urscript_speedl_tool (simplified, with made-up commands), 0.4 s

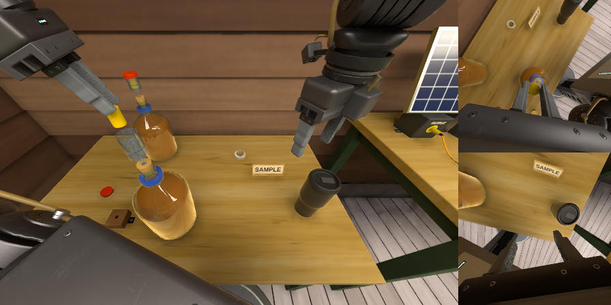R 163 193 225, 1 100 1, 88 -1 47, 70. L -211 124 250, 35 93 12, 31 1 -95, 22. Base. Camera 1328, 0 70 72, 100 0 0

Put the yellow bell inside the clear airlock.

right: speedl(in_tool([0.000, 0.000, 0.000, 0.00, 0.00, 0.00]), a=5)
right: rq_move(93)
left: speedl(in_tool([0.014, 0.029, 0.005, -0.02, 0.00, 0.06]), a=5)
left: rq_move(212)
set_base([0.000, 0.000, 0.000])
